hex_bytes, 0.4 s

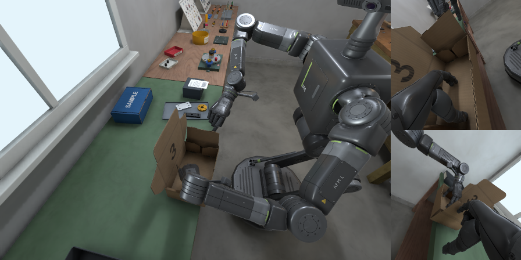R 93 579 527, -26 93 -25, -45 -35 -82, 61, tips 15 -5 124, 14 99 125, 6 44 74, -10 40 66, -21 39 60. L -11 672 317, -4 100 1, 14 1 -99, 75, tips 15 -1 125, 23 -91 126, 6 -92 126, -10 -40 66, -22 -39 60. Base. Camera 1489, 0 74 67, 100 0 0

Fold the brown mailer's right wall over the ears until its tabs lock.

7F580A7EC80C7FF7FE5A78008008008008008008008008008008008008008008008008008008008008003937FE7EF801800800800800800800800800800800800800800800800
